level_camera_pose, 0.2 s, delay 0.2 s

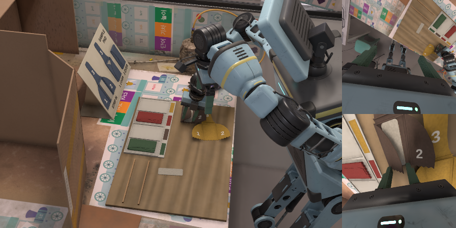R 119 1447 1663, -20 98 1, 97 20 -10, 36. L 124 925 1154, 0 100 0, -16 0 99, 110. Base. Camera 2251, 2 65 76, 100 -3 0
R530862666480598501597520490036 L531731539500600500484500599110 B500500500

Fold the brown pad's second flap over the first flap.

R535856667494600499599505489076
